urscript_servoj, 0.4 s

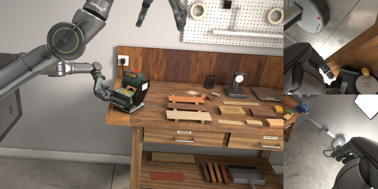R joints 121 6 36 13 -115 27, 709 48 1613, 0 0 -100, 100 0 0, 114, tips 18 -13 147, 25 124 148, 5 125 149, -15 125 145, -33 123 122. L joints 8 68 35 122 -99 123, 462 758 964, 83 -53 -17, 48 52 71, 11, tips 18 -35 148, 18 -76 149, 8 -52 88, -12 -48 79, -26 -47 71. Torso joints 821. Camera 666 -901 1816, 0 90 -44, 100 3 6
servoj([2.1044, 0.1127, 0.6279, 0.2311, -2.0098, 0.4748]) # right
rq_move(0) # right
set_thumb([0.018, -0.013, 0.147]) # right
set_index([0.025, 0.124, 0.148]) # right
set_middle([0.005, 0.125, 0.149]) # right
set_ring([-0.015, 0.125, 0.145]) # right
set_little([-0.033, 0.123, 0.122]) # right
servoj([0.1358, 1.1827, 0.6159, 2.1289, -1.7364, 2.1388]) # left
rq_move(230) # left
set_thumb([0.018, -0.035, 0.148]) # left
set_index([0.018, -0.076, 0.149]) # left
set_middle([0.008, -0.052, 0.088]) # left
set_ring([-0.012, -0.048, 0.079]) # left
set_little([-0.026, -0.047, 0.071]) # left
set_torso([0.821])

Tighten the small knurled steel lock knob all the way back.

servoj([0.1555, 1.1723, 0.5972, 2.1297, -1.7542, 2.1666]) # left
rq_move(232) # left
set_middle([0.008, -0.051, 0.087]) # left
set_ring([-0.012, -0.048, 0.078]) # left
set_little([-0.025, -0.047, 0.071]) # left
